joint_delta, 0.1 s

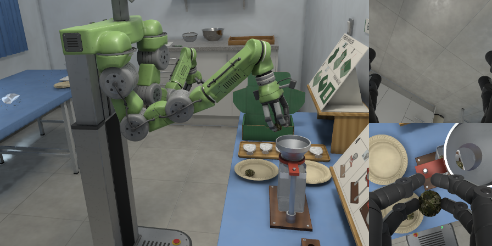R joints -7 15 85 32 114 145 -130, 621 -164 266, 34 -10 -93, -26 -96 0, 6, tips 18 -13 143, 18 8 142, -18 19 145, -18 -21 146. L joints 75 -28 83 73 128 137 85, 192 613 133, 9 33 -94, -84 -49 -25, 126, tips 18 74 147, 18 -74 147, -18 -74 147, -18 74 147. Torso joints 622. Base. Camera 551 -1264 706, -21 91 -37, 98 21 -5

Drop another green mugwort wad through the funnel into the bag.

R560593446454541484456499t500500500i500500500m500488496r500512496 L500500501500499500500500 B500500500
